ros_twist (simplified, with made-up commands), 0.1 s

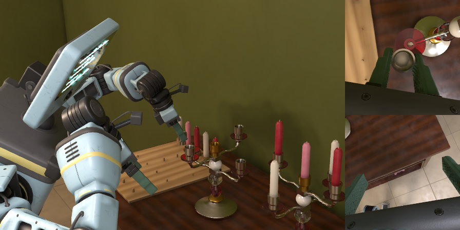R 401 -179 355, 54 20 -82, 34 -94 0, 110. L 496 331 231, 43 9 -90, 18 -98 -1, 30. Base. Camera 493 -1256 928, -2 93 -37, 100 0 -4

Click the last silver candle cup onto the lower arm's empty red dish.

right_twist: {linear: {x: 0.000, y: 0.000, z: 0.000}, angular: {x: 0.00, y: 0.00, z: 0.00}}
right_gripper: {position: 0.110}
left_twist: {linear: {x: 0.046, y: -0.019, z: -0.009}, angular: {x: 0.00, y: 0.00, z: 0.00}}
left_gripper: {position: 0.019}
cmd_vel: {linear: {x: 0.000, y: 0.000}, angular: {z: 0.00}}
